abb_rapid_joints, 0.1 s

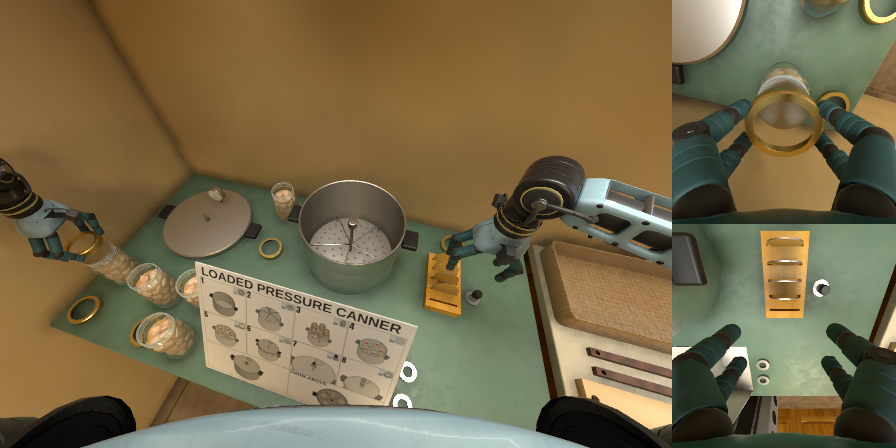R joints 78 80 -84 128 -96 87 -25, 369 -290 224, 0 0 -100, -27 -96 0, 79, tips 19 -48 131, 19 47 131, -19 47 131, -19 -47 131. L joints 92 70 -114 49 -74 73 155, 450 628 173, 0 0 -100, -100 3 0, 59, tips 19 38 131, 19 -38 131, -19 -39 131, -19 38 131. Torso joints 752. Base. Head 0 53. Camera 127 1 684, 60 0 -80, 0 -100 0
T_ROB_R: MoveAbsJ [77.5,79.6,-83.9,128.5,-95.7,86.7,-25.2], vmax, fine, tool0;
T_ROB_R: g_MoveTo 79.3;
T_ROB_R: Set_thumb [18.6,-48.0,131.2];
T_ROB_R: Set_index [18.6,47.5,131.0];
T_ROB_R: Set_middle [-18.6,47.4,130.9];
T_ROB_R: Set_ring [-18.6,-47.4,131.0];
T_ROB_L: MoveAbsJ [92.0,69.9,-114.4,48.8,-74.3,73.3,154.9], vmax, fine, tool0;
T_ROB_L: g_MoveTo 59.4;
T_ROB_L: Set_thumb [18.5,37.9,130.8];
T_ROB_L: Set_index [18.6,-37.7,131.1];
T_ROB_L: Set_middle [-18.6,-38.9,131.1];
T_ROB_L: Set_ring [-18.6,38.3,131.1];
Set_torso [751.7];
Set_base [0.0,0.0,0.0];
Set_head [0.0,53.0];

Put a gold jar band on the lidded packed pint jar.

T_ROB_R: g_MoveTo 79.5;
T_ROB_R: Set_thumb [18.6,-47.9,130.8];
T_ROB_R: Set_index [18.6,47.1,130.7];
T_ROB_R: Set_middle [-18.6,47.1,130.7];
T_ROB_R: Set_ring [-18.6,-47.1,130.7];
T_ROB_L: MoveAbsJ [88.1,68.4,-114.4,47.0,-72.1,70.3,154.1], vmax, fine, tool0;
T_ROB_L: g_MoveTo 44.2;
T_ROB_L: Set_thumb [18.5,19.7,128.5];
T_ROB_L: Set_index [19.6,-8.8,124.1];
T_ROB_L: Set_middle [-17.6,-10.0,124.3];
T_ROB_L: Set_ring [-17.6,11.3,125.1];
Set_base [0.0,0.2,0.0];
Set_head [-0.1,53.0];
